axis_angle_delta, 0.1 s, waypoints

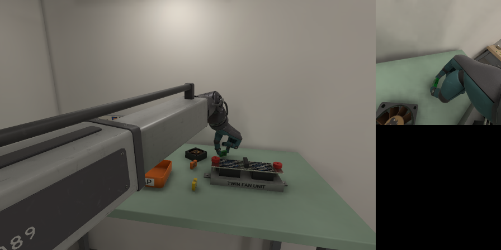R 869 -183 866, 13 12 -98, 68 -73 0, 7, tips 15 27 122, 15 64 122, 6 33 78, -8 29 71, -16 30 61. Base. Camera 172 -242 1157, 92 27 -27, 29 -96 2

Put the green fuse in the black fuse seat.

position: 0.0 -0.1 0.4; gripper: 0.0; thumb: 0.4 3.0 -1.2; index: 0.6 -3.1 -1.2; middle: 0.0 -0.1 -0.4; ring: 0.0 -0.1 -0.4; little: 0.1 0.1 -0.3
base: 0.0 0.0 0.0
